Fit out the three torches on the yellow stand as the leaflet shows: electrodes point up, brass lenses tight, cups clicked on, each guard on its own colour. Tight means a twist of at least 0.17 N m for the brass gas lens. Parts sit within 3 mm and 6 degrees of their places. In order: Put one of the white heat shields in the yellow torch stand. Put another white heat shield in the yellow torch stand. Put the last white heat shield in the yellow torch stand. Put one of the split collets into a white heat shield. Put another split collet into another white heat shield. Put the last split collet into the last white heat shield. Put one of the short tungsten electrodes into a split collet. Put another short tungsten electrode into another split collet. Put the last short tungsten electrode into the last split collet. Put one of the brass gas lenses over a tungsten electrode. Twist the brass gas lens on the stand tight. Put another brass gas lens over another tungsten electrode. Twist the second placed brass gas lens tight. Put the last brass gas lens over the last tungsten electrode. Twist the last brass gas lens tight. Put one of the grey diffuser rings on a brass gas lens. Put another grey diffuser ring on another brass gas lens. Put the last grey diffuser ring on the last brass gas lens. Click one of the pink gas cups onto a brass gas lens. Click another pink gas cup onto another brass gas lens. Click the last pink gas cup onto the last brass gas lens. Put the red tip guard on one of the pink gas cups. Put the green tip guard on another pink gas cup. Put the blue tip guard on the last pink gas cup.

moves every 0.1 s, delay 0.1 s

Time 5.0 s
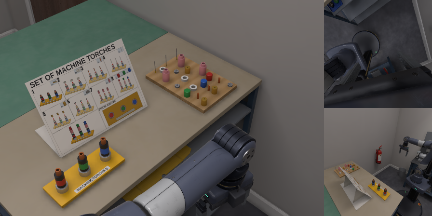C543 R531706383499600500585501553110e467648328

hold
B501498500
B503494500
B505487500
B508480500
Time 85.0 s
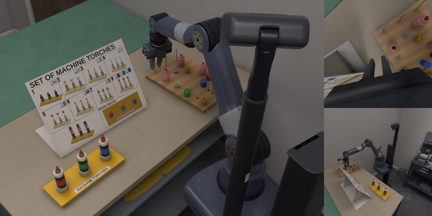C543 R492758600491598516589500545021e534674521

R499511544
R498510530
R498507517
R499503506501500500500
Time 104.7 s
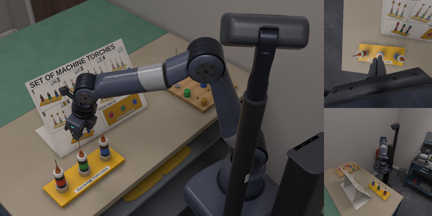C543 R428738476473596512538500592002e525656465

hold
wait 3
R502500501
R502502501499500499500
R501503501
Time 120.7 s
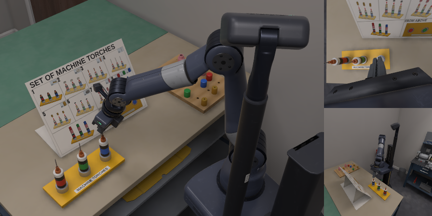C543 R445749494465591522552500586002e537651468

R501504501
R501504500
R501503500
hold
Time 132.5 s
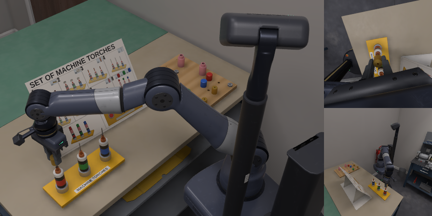C543 R413746459500600500420500560024e497676461

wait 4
R501499500
hold
hold
R501500500
R501501500
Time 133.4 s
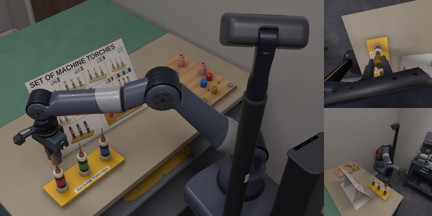C543 R413747459500600500420500560024e497676461

R501503500
R501504500
R501504500
R501504500
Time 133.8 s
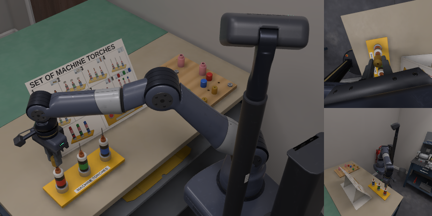C543 R413748459500600500420500560024e497677461

R502505500
R502505500
R501504500
R501504500
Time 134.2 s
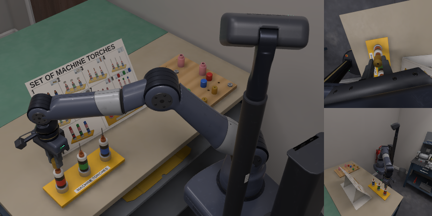C543 R413751459500600500420500560024e497677461

R501504500
R501505500
R501505500
R501505500
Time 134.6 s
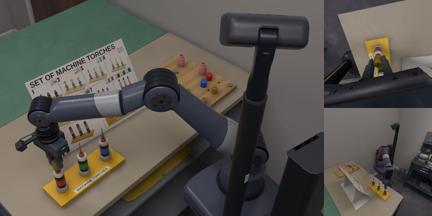C543 R413753459500600500420500560024e496677461

R502504500
R502504500
R501503501
R501503501
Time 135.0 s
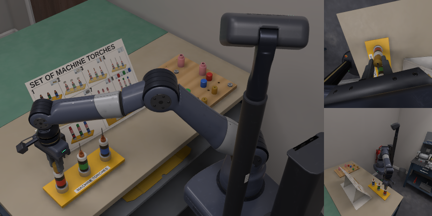C543 R413756459500600500420500560024e496678461

R501503500
R501503500
R501502500
hold
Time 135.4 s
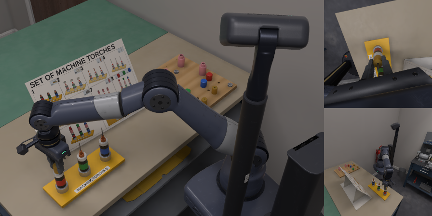C543 R413757459500600500420500560024e496678461

hold
R501499500
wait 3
R501500500500523501500
R501501500500547501500
R501501500499555500500
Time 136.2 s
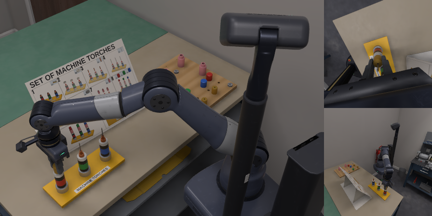C543 R413757459500600500445500584024e496678461

R501501500499555500500
R501501500500555500500
R501501500500556500500
R501501500499557500500
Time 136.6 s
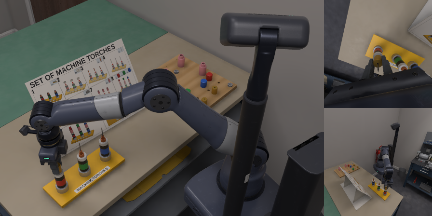C543 R413757459500600500536500593023e496678461

R501501500499556500500
R501502500499556500500
R501502500499555501500
R501502500500556501500
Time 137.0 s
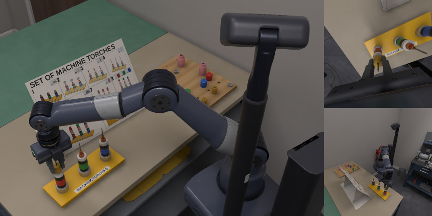C543 R413757459500600500593500536023e496678461

R501501500500555500500
R501501500499557500500
R501501500499557501500
R501502500500555501500
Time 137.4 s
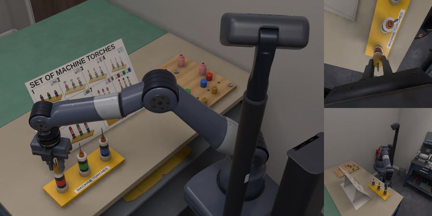C543 R413757459500600500593500463023e496678461

R501502500500556500500
R501502500499556500500
R501502500499552501500
R501502500500533500500
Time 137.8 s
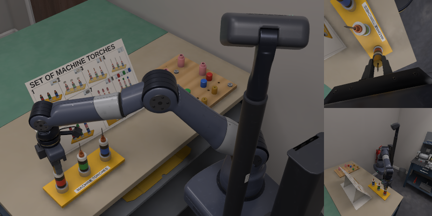C543 R413757459500600500536500407023e496678461

R501501500500512500500
hold
hold
R501499500500500500500
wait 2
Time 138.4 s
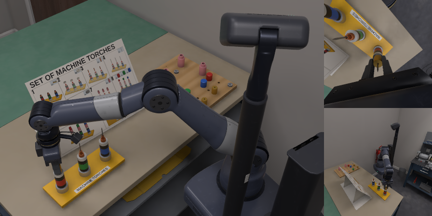C543 R413757459500600500525500403023e496678461

hold
R501500500500474500510
R501501500500449500507
R501502500500442500500
R501500501500441500500
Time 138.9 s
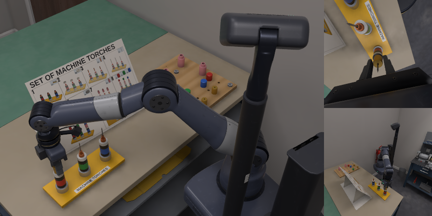C543 R413758459500600500575500434030e495678461

R502499501501441500500
R502499500501441501500
R501499500500441500500
R501499500500440500500
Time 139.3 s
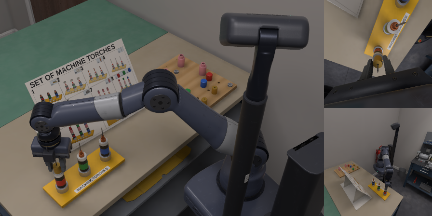C543 R413757459500600500599500517030e496678461

R501500500500440500500
R501499500501441500500
R501499501501442500500
R501499500500441500500
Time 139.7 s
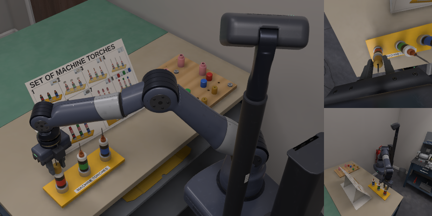C543 R413758459500600500548500588030e496678461

R501499500500441500500
R501499500501441500500
R501500500501440500500
R501500500500441500500
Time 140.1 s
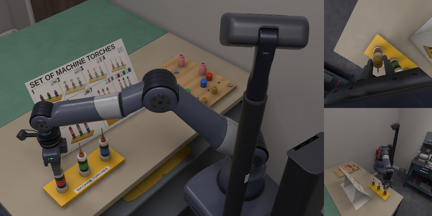C543 R413758459500600500461500592030e496678461

R501499500500442500500
R502499500501442500500
R502499500501441500500
R501499500500441500500
